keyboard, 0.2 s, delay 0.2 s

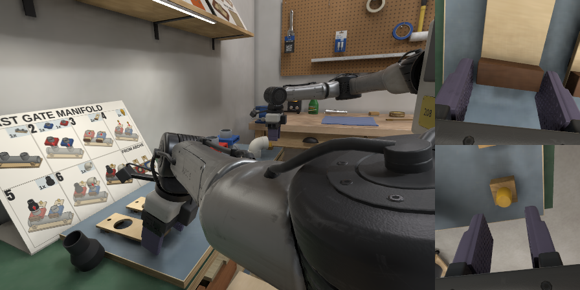R 232 251 1005, 0 100 0, 43 0 90, 36. L -115 284 407, -31 94 15, 44 0 90, 65. Base. Camera 1205, -1 27 96, 100 4 0

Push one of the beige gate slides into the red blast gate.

L> x22
